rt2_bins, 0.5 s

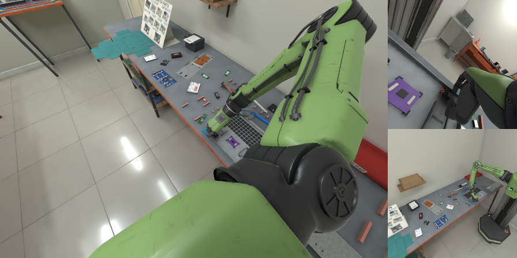R 334 -294 14, 15 6 -99, -10 99 4, 7, tips 18 31 107, 19 61 108, 6 45 64, -10 42 58. Base. Camera 108 -36 603, 44 -27 -86, -53 -85 0

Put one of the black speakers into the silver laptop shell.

0 128 128 126 128 128 128 231 128 124 129 128 133 130 128 128 128 128 128 128 128 128 128
